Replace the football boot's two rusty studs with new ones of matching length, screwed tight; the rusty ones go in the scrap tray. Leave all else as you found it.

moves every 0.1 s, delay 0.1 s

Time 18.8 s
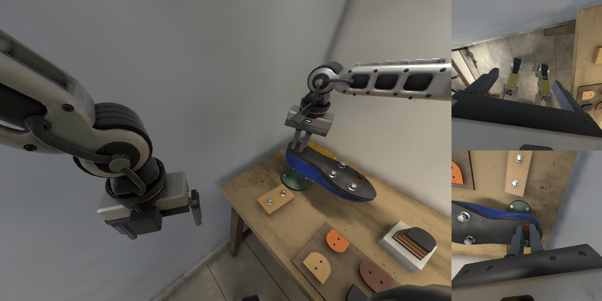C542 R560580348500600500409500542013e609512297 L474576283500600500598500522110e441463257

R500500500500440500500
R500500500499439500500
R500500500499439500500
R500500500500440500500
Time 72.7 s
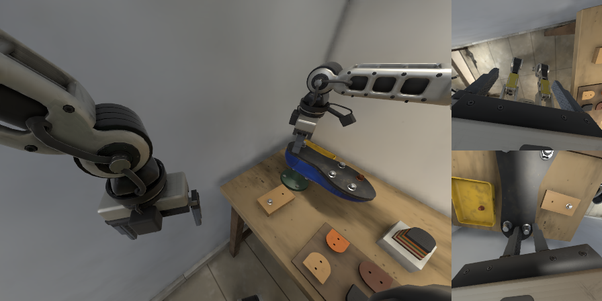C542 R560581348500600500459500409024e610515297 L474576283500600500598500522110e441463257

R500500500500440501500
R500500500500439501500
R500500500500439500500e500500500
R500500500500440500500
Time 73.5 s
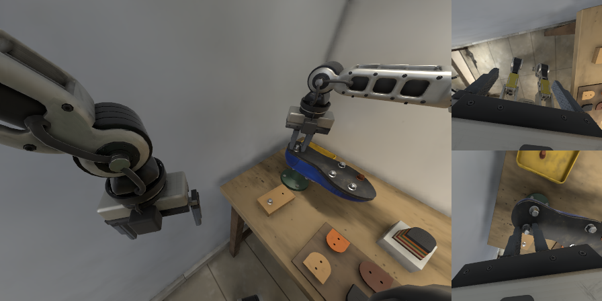C542 R560580348500600500598500479024e610517297 L474576283500600500598500522110e441463257

R499500500500464500476
R500501499500483500500
hold
hold
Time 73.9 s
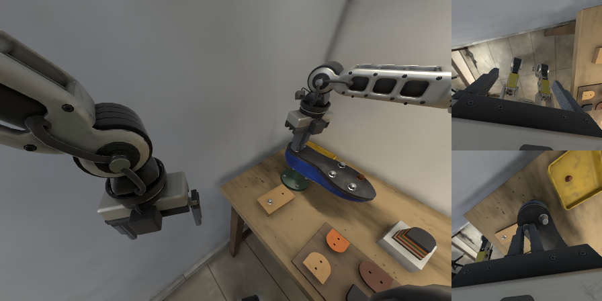C542 R560580348500600501595500531013e610517297 L474576283500600500598500522110e441463257

R500501500499514500500
R500501500499537500500
R500501500500554499500e498496501
R500501500500560499500
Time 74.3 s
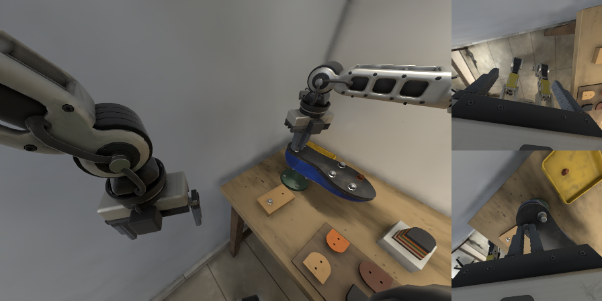C542 R560580348500600500600500508013e610517297 L474576283500600500598500522110e441463257

R500501500500561500500
R500501500500560500500
R500501500500560500500e499496500
R500501500500561500500
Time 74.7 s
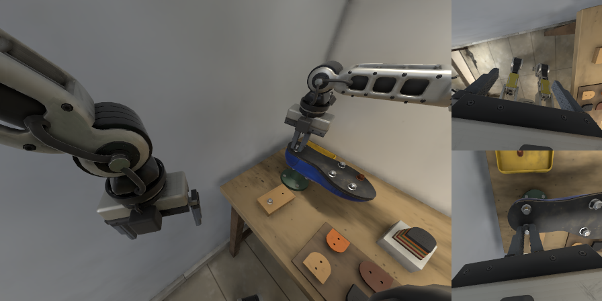C542 R560580348500600500569500427013e610516297 L474576283500600500598500522110e441463257

R500501500500561500500
R500501500500560500500
R500501500500560500500
R500501500500561500500e499495500
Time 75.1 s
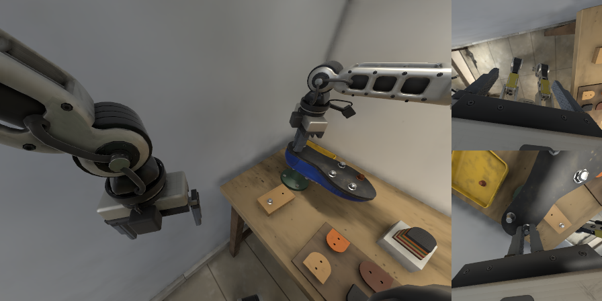C542 R560580348500600500486500401013e610515297 L474576283500600500598500522110e440463257

R500501500500561499500
R500501500500560499500
R500501500500560500500
R500501500500560500500
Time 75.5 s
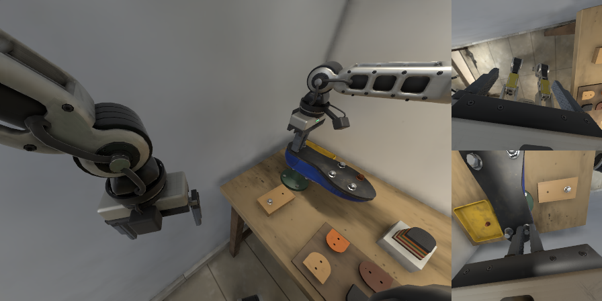C542 R560580348500600500414500449013e609514297 L474576283500600500598500522110e441463257

R500501500500561500500e499496500
R500501500500561499500
R500501500500560499500
R500501500500560500500
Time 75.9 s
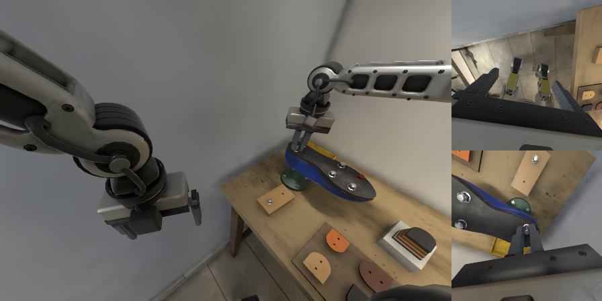C542 R560580348500600500406500535013e609513297 L474576283500600500598500522110e441463257

R500500500500549500500
R500500500500527500500
R500500500500511500500
hold
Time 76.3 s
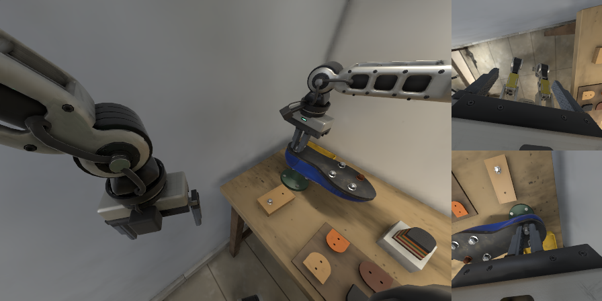C542 R560580348500600500448500585013e609513297 L474576283500600500598500522110e441463257

hold
R500500500500520500500e499496500
R500500500500540500500
R500500500500546500500
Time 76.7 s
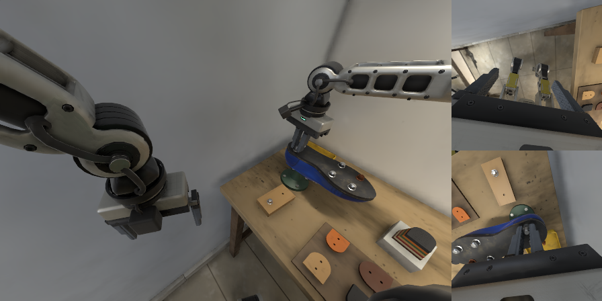C542 R560581348500600500460500592013e609513297 L474576283500600500598500522110e441463257

R500500499500541500500
R500500499500525499500
hold
R500501500499502500500
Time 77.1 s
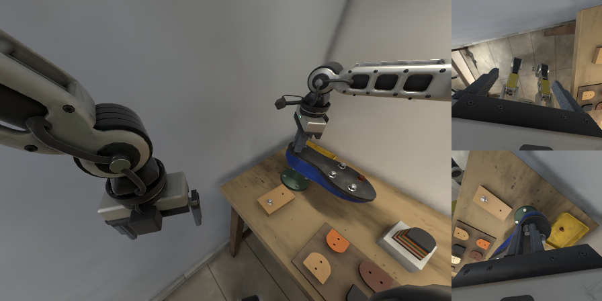C542 R560581348500600501513499599014e609512297 L474576283500600500598500522110e441463257

hold
R500501500500500500500
hold
R500501500500503500500
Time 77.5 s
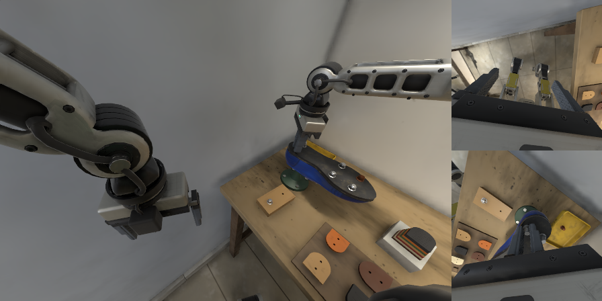C542 R560581348500600500515500599014e609512297 L474576283500600500598500522110e441463257

R500501500500521500500
R500501500500537500500e499496500
R500501499500529500500
R500500499
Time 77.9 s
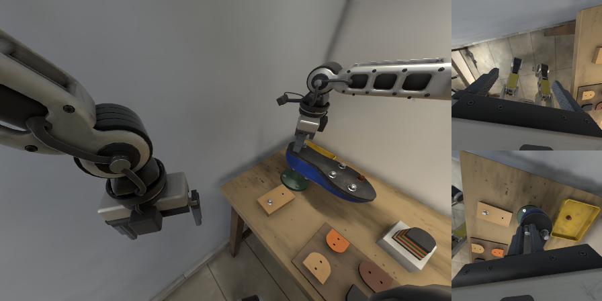C542 R560581348500600500547500588013e609512297 L474576283500600500598500522110e441463257

hold
hold
R500500500500500500511
hold
hold
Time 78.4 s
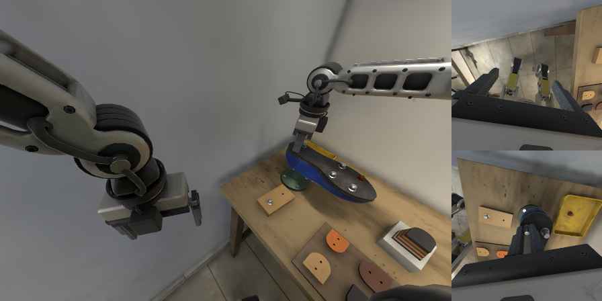C542 R560581348500600500550500586013e609511297 L474576283500600500598500522110e441463257

R500500500
R500500500500496500500
R500500500500475500500
R500500500500453500500
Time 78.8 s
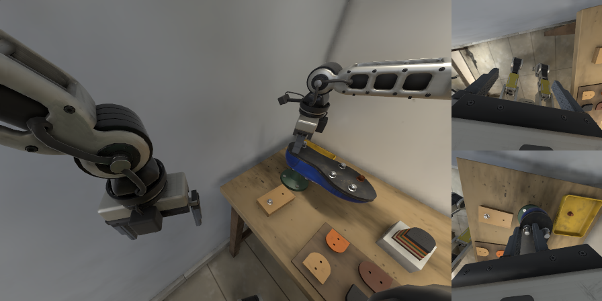C542 R560581348500600500549500587024e609512297 L474576283500600500598500522110e441463258

R500501500499442500500
R500500500499440500500e500501500
R500500500500440500500
R500499500500440501500
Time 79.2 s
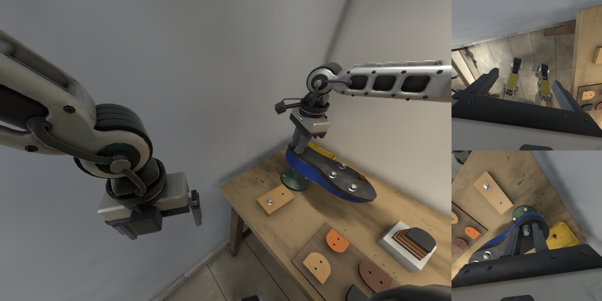C542 R560581348500600500473500596024e609513297 L474576283500600500598500522110e441463257

R500500500500439500500e500500500
R500500500500441500500
R500500500500447500500
R500501500500457500476
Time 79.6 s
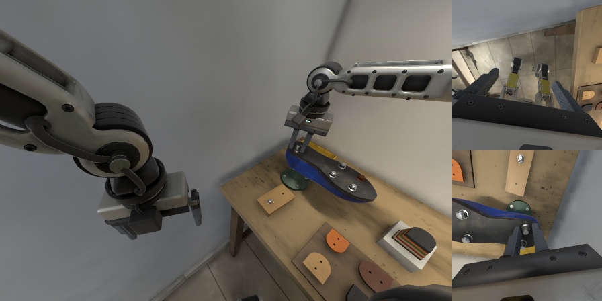C542 R560581348500600500409500540024e609513297 L474576283500600500598500522110e441463257

R500500500500475500500
R500500500500491500500
hold
hold
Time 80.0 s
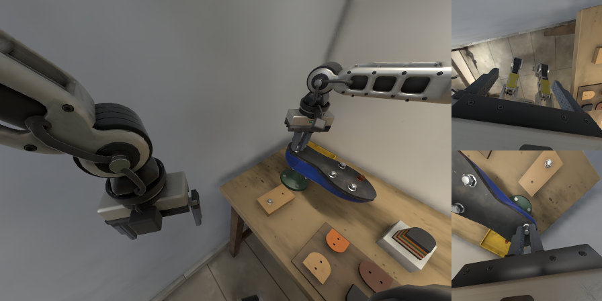C542 R560581348500600500400500500013e609514297 L474576283500600500598500522110e441463257

hold
R499500500500522501500
R499500500500540501500
R498500500500532500500e499496500
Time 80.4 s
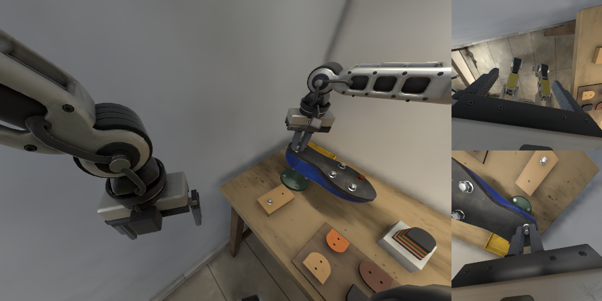C542 R560581348500600500402500519014e610514297 L474576283500600500598500522110e441463257

hold
hold
hold
R498500500500502501510
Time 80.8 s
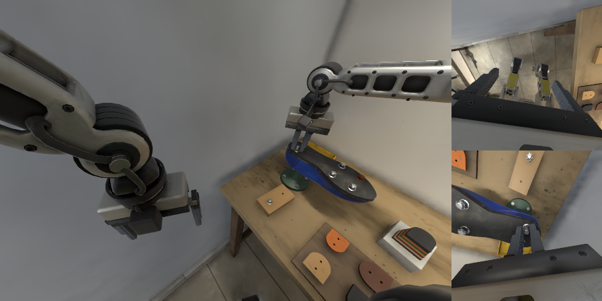C542 R560581348501600500407501536014e609513297 L474576283500600500598500522110e441463257

hold
hold
hold
hold
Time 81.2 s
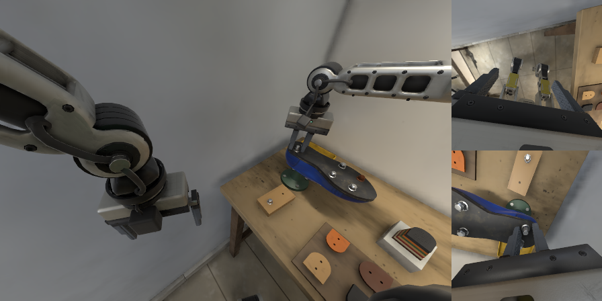C542 R560581348500600500407500538024e609513297 L474576283500600500598500522110e441463257

hold
R502488498500511500500
R507477495500524500512
R521475482500537500500
R535479469500548500500
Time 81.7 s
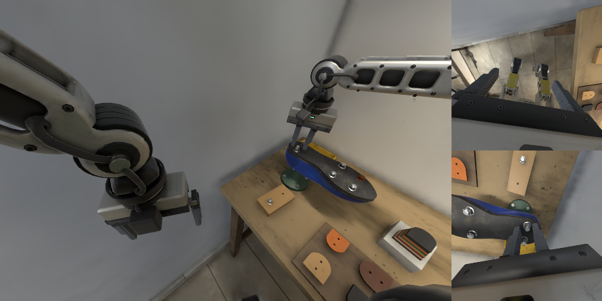C542 R561576347500600500415500553027e611512295 L474576283500600500598500522110e441463257

R546485461500553500500
R549490458500553500500
R548495459499553500500
R544499462499552499500
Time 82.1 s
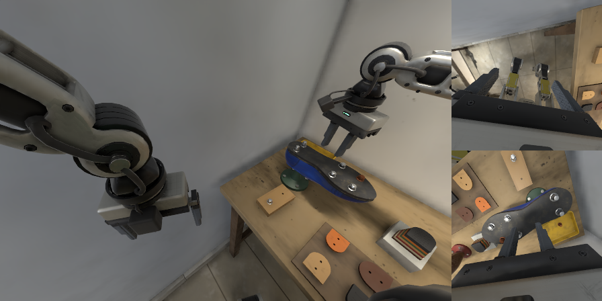C542 R579569332499600501473499596036e625520276 L474576283500600500598500522110e441463257

R533505471499543499500
R521510482499531499500
R511508491499516500500
R504504497499505500500
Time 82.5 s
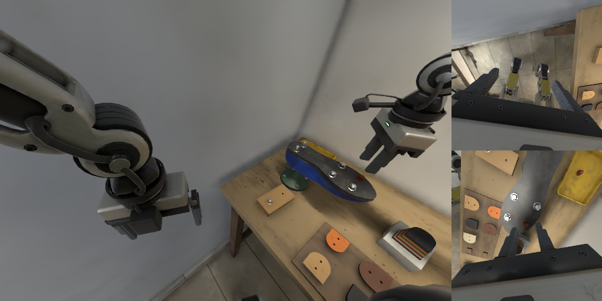C542 R593571320500600501535499594036e630531260 L474576283500600500598500522110e441463257

hold
hold
R500506500500500500488e499504500
R500512500e500506498
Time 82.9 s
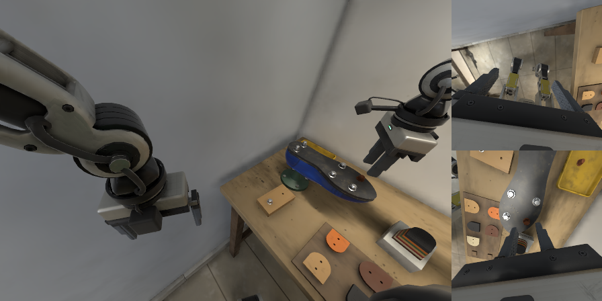C542 R594572319500600500539500592036e631532259 L474576283500600500598500522110e441463257

R500516500
R500517499
R500514499
R500510500
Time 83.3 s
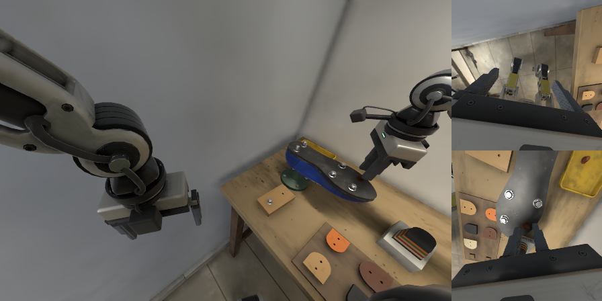C542 R594578319500600500540500592024e631534258 L474576283500600500598500522110e441463257

R500506500
hold
hold
R500500500500500500476
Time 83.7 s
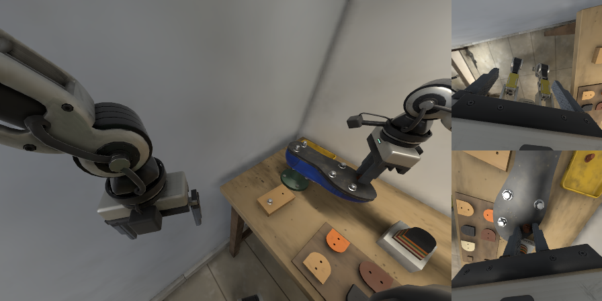C542 R594580319500600500540500592024e631534257 L474576283500600500598500522110e441463257

hold
hold
hold
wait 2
R500500500500475500500
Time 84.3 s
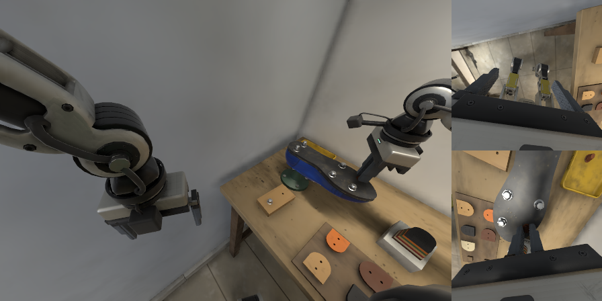C542 R594580319500600500540500592013e631534257 L474576283500600500598500522110e441463257

R500500500500450500500
R500500500500440500500
R500500500500440500500e500502499
R499500500500440500500
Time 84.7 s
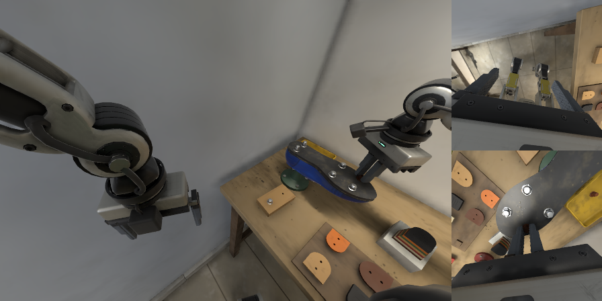C542 R594580319500600500483500599013e631533257 L474576283500600500598500522110e441463257

R499500500500440500500
R500500500500439500500
R500500500500439501500e499504500
R500500500500440501500
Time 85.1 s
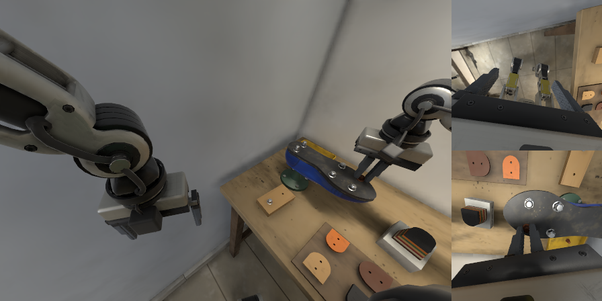C542 R594581319500600500413500549013e631533257 L474576283500600500598500522110e441463257

R500500500500440500500
R499500500500439500500
R499500500499439500500
R500500500499440501500e500500500
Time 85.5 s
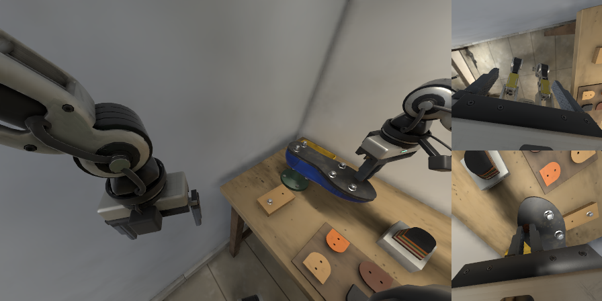C542 R594580319500600500407500462013e631534257 L474576283500600500598500522110e441463257

R500500500499440501500
R500500500500440500500
R499500500500439500500e500502499
R499500500499439501500
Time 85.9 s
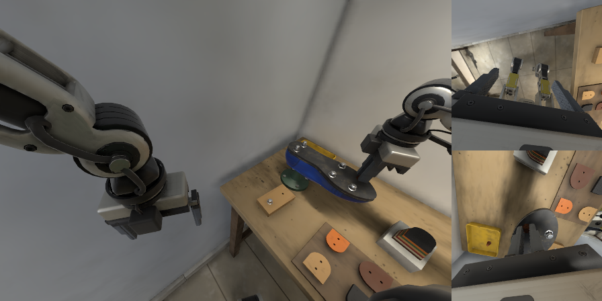C542 R594580319501600500471500404013e631533257 L474576283500600500598500522110e441463257

R500500500499440501500
R500500500499440500500
R500500500500440500500e499502501
R499500500500439500500
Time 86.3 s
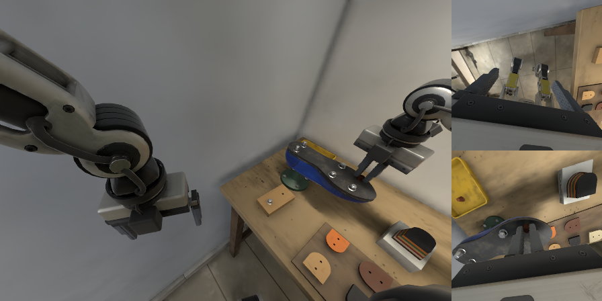C542 R595581319500600500556500417013e631533257 L474576283500600500598500522110e441463257

R499500500500441500500
R500500500499449500500
R500500500499459500500
R500500500500476500500
